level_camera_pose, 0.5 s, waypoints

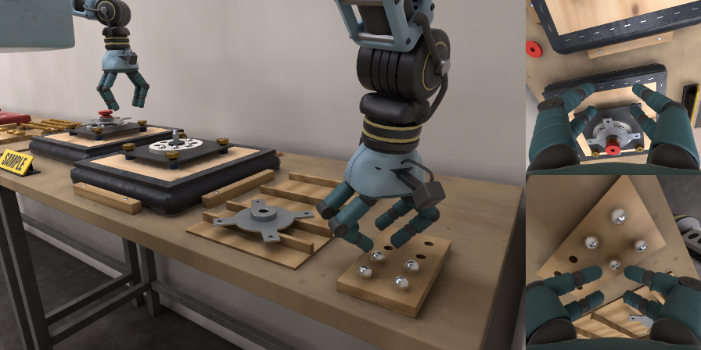R 130 226 423, -4 99 15, -97 0 -23, 23, tips 19 -20 109, 19 20 109, -19 20 109, -19 -20 109. L -364 104 1003, 0 100 0, -75 0 -66, 49, tips 18 33 131, 19 -33 131, -19 -33 131, -19 33 131. Base. Camera 255, -1 30 95, 100 3 0
R532557356496599515403500477023t500500500i500500500m500500500r500500500 L409526501500600500425500434049t500500500i500500500m500500500r500500500 B500500500

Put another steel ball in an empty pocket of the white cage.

R532558357497599514403501477024i500501500r500501499 Lm500500501
